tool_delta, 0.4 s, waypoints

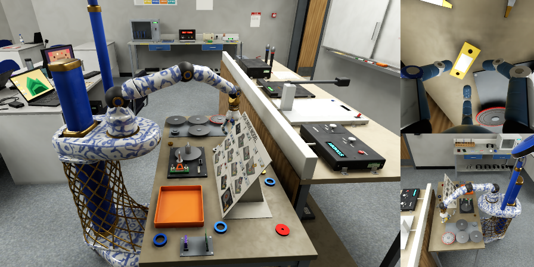R 194 671 1272, 1 100 -1, -75 1 66, 63, tips 0 -39 142, 34 20 141, -34 20 141. Base. Camera 1512, 0 47 88, 100 0 0

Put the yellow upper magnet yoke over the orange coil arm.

R503498540500500496501t500500500i500500500m499501500 B500500500
